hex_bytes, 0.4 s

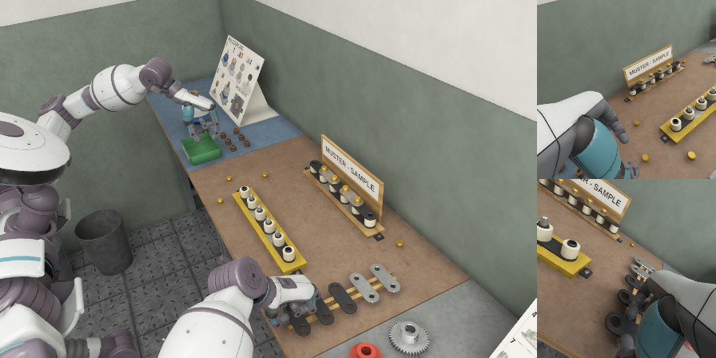R -21 829 599, 3 100 1, 91 -4 42, 15, tips 24 33 133, 27 82 135, 8 54 84. L -278 668 1209, 5 97 -25, -98 0 -17, 20, tips 21 -30 153, 22 -86 155, 8 -55 92. Base. Camera 1693, -6 58 81, 99 10 0

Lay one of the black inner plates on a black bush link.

8B1844761800800800FEB8008008008008008008008017D7800800800800800800D64800800800800800800800800800800800800
